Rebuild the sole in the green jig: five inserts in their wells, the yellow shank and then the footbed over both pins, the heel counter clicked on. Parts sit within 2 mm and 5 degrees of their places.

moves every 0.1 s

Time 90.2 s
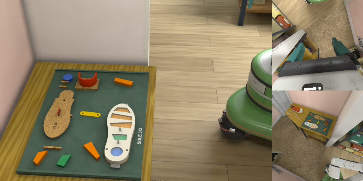C541 R621684575500600500589500455094e604643654

hold
B501500500
B503501499
B505502498
B508502498
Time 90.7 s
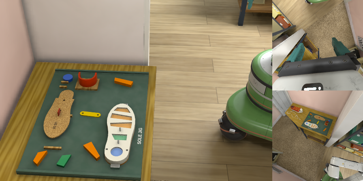C541 R621684573500600500589500454094e604643653

B512503497
B515504496
B517504495
B519505495
B522506494
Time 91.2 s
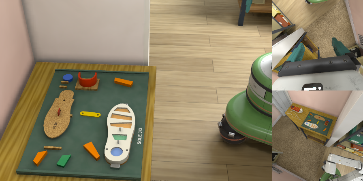C541 R617684567500600500588500453094e602644646

B525507493
B527507492
B529507492
B531508492
B534509491
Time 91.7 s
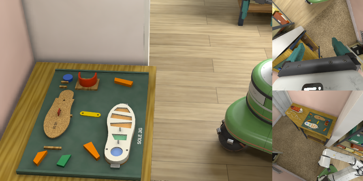C541 R610684553500600500587500450094e597644634

B536510490
B538510489
B540510489
B541510489
B543511488
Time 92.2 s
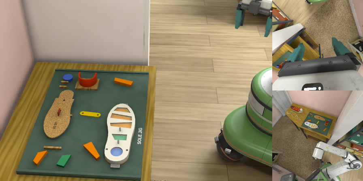C541 R600684535500600500585500447094e591644617

B544511488
B545512487
B546512487
B547512487
B548512487
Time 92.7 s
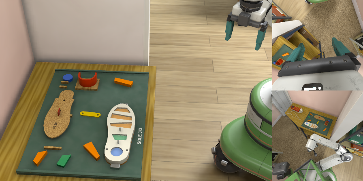C541 R588684515500600500582500443094e583643598

B549512487
B549513487
B549513486
B549513486
B549512486
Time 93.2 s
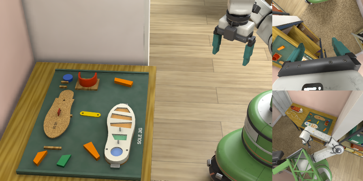C541 R574684494500600500579500438094e573643577

B549512487
B548512487
B547512487
B547512487
B546512487
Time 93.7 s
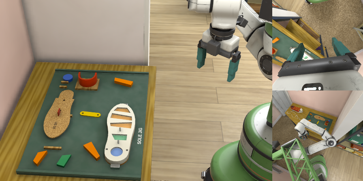C541 R559684475500600500576500435094e562643558

B545512487
B543511488
B542511489
B541511489
B539510489
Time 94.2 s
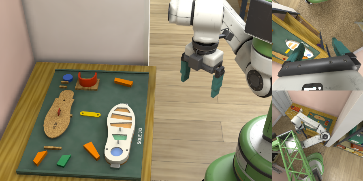C541 R546684460500600500573500432094e551643541

B537509490
B535509490
B533509491
B531508491
B529507492
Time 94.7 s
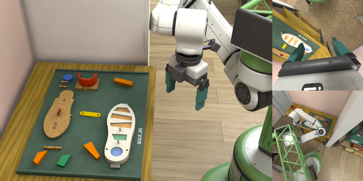C541 R533684446500600500570500429094e542643528

B526507493
B523506494
B521506494
B519505495
B516504496
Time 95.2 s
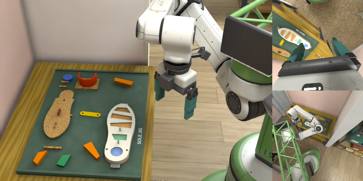C541 R525684438500600500569500427094e536643519

B513503496
B510503497
B507502498
B505501499
hold
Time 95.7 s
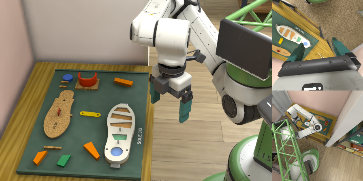C541 R522684436500600500568500427094e533643516

hold
hold
hold
R499500502500501500460
R496500505500503500460
R489501512500508500460
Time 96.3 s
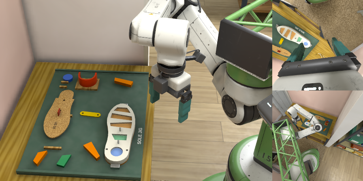C541 R522684436500600500567500425091e534644516

R482503520500513500460e516508512
R473505530500518500467e523511516
R467507538500523500500e525512516
R464509542500526500500e524513515
R463510543500527501500e521510511
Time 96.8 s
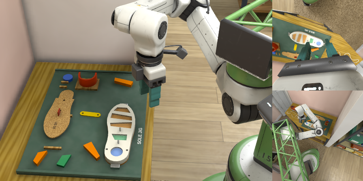C541 R508687453501600500537499407049e545650523

R463511543501527501500e517507508
R463511543501527500500e513504506
R463511543500527500500
R463511543500527501500
R464511543501528501500
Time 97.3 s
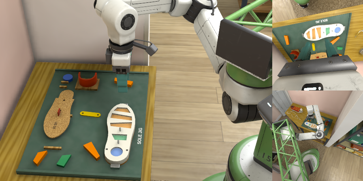C541 R489693475501600499489499401049e551654527

R464512542501528501500
R464512541500527501500
R465511541500527501500
R466511541501527500500
R466511541501527500500
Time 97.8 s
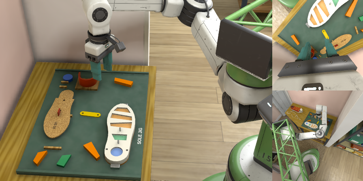C541 R471699498501600499443500418049e547656526

R465512541500527501500
R466511541500528501500
R467511540501528501500
R467511539501527501500
R467512539501527500500
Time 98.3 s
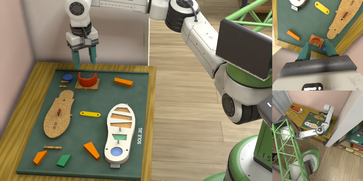C541 R454705519501600499411500455049e536659523

R468512539500527500500
R469511537501526501500
R471510535501524501500
R475509529501520501500
R481508523501516501500
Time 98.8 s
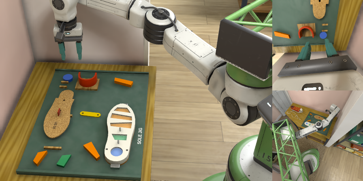C541 R441711537501600499400501494049e517664512

R488505514501511501500
R493504506
hold
R498501500500500500500
hold
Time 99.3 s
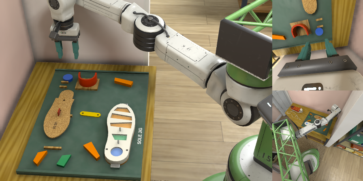C541 R437713542500600499400500507049e510666506

hold
hold
hold
R500499500
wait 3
R499500498
R497502496
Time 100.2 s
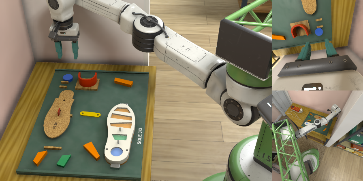C541 R437713542500600499400500507049e510666505

R495505494
R495508493
R496513494
R497518496
R498523498
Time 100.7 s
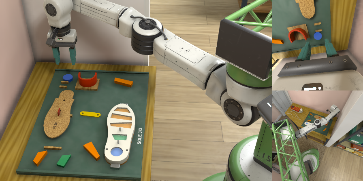C541 R435718539500600499400500507049e509669505

R499526499
R500526500
R500525500
R500522500
R500518499
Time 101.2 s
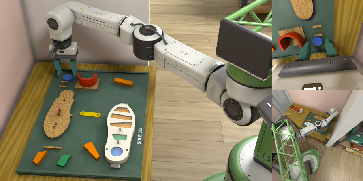C541 R434732539500600499400500507049e510676507

R500512500
R500507500
hold
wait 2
R500499500500500500484
hold
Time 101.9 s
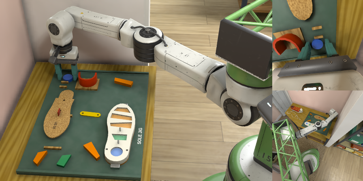C541 R434736539500600499400500507049e510678507

hold
hold
hold
hold
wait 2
R501497500
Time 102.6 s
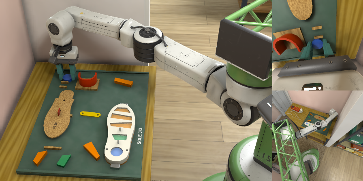C541 R434736539500600499400500507036e510678507

R501493500
R500483500
R501473498
R504466492500499500500
R509465484500498500500
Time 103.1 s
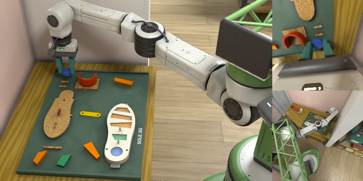C541 R435726537500600500400500507036e512672508

R515472473500496500500
R521481463500494500500
R525491454499493500500
R527496449499492500500
R528499448499492500500
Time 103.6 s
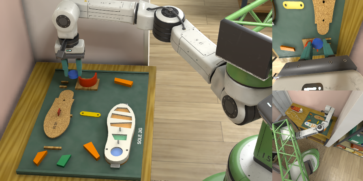C541 R445717518499600500400499496036e528665520

R528500448499492499500
R528500447499492499500
R528500447499492499500
R528500447499492500500
R528500447500492500500
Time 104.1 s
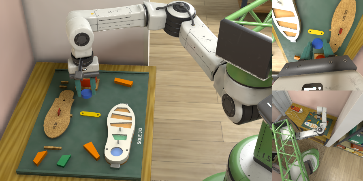C541 R458717493500600500401500483036e536663523

R528500447500492500500
R528500448499491499500
R527500448499491499500
R527501447499492500500
R527504448499492500500e485494490
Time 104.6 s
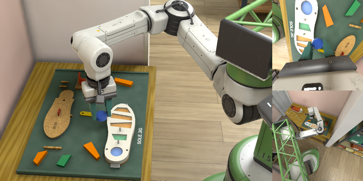C541 R473717466500600500405500469036e533661521

R527508450499492500500e482495488
R523513457500493500500e480503489
R518517466500495500500e481507490
R511518479499497499500
R506516489
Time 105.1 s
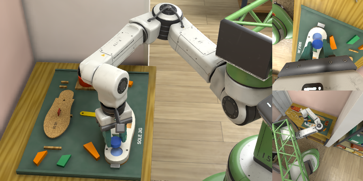C541 R484724444500600500409500458036e524662516

R502511496
R501506499
hold
hold
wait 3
R499502500
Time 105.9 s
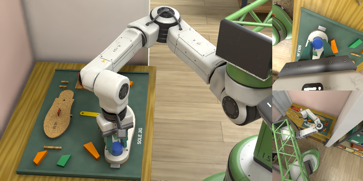C541 R485728442500600499410500457036e523664516

R499504500
R500505500
R500505500
R500506500
R500505500
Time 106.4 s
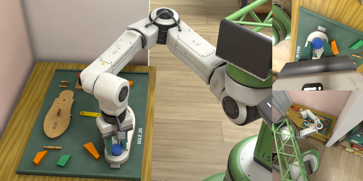C541 R485730442500600499410500457036e522666516

R500504500
R500504500
R500503500
hold
hold
R500500500501500500510
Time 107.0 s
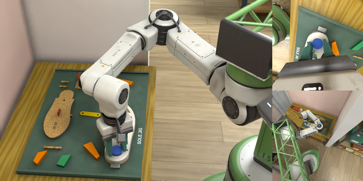C541 R485732442501600499410500457036e522667516

R500500500501500500507
hold
hold
hold
hold
R500499500
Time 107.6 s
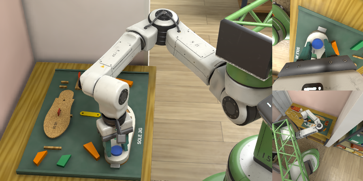C541 R485732442501600500410501457043e522666516

R500496500
R500490501
R499483501
R493481501500498500500
R485483502500496500500
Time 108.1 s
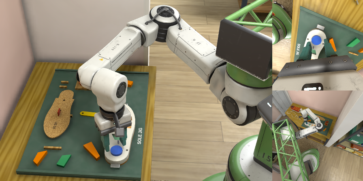C541 R483725443501600500410500455043e522663515

R476490504500494500500
R469497505500493500500
R467505505500493500500
R471510505500494501500
R479513504500495501500
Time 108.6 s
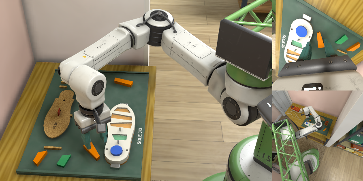C541 R468726445500600500416500446043e517665512

R489512502
R496510500500499500500
R499506500
hold
hold
R500500500
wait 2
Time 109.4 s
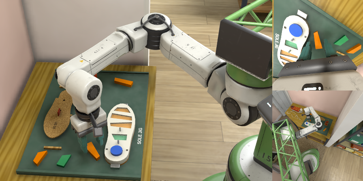C541 R466730445500600500417500444043e516668511

hold
R500500500
R500502500
R500506500
R501509500
R501511500
R500512500500500500475
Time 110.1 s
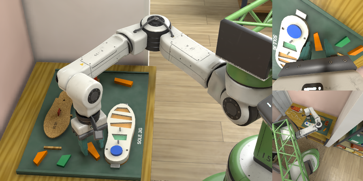C541 R466733445501600500417500444043e516670511

R500510500
R500506500
hold
hold
R500500500
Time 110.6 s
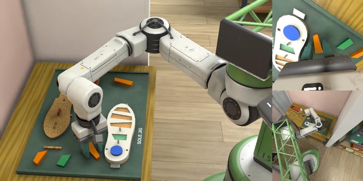C541 R466737445500600500417500444029e515671511

hold
hold
R500500500500500500497
hold
hold
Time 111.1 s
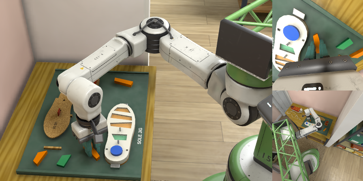C541 R466737445500600500417500444017e515671511

R500497500
R501493500
R501484501500503500500
R502475503500506500500
R505471506500514500500
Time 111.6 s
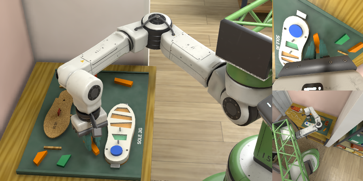C541 R466729446500600500414500450017e516668512

R509473509500521500500
R510481511500528500500
R512490513500533500500
R513496514500535500500
R513498515500536500500
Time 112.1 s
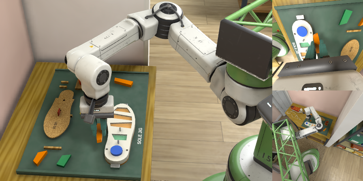C541 R472722452500600500400500496017e524661516

R513500515500536500500
R513500515500536500500
R513500514500536500500
R513500514500536499500
R513500514499536499500
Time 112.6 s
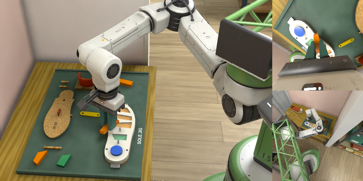C541 R479722460500600500422500563017e534656521

R512500515499536500500
R513499515500536500500
R513499514500536500500
R513500514500535500500
R512502513500533500500
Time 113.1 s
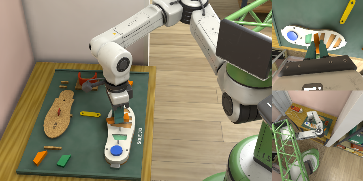C541 R486722468499600500476500597017e545652524

R510506511500528500500
R508510508500521499500
R504513505500513499500
R502513503500506500500
R501509501
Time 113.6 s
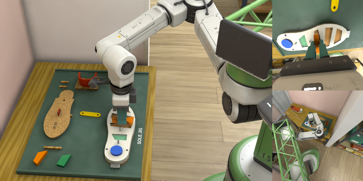C541 R489727471500600500503500600017e549652525

R501505500
R500502500500500500500
hold
hold
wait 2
R500503500
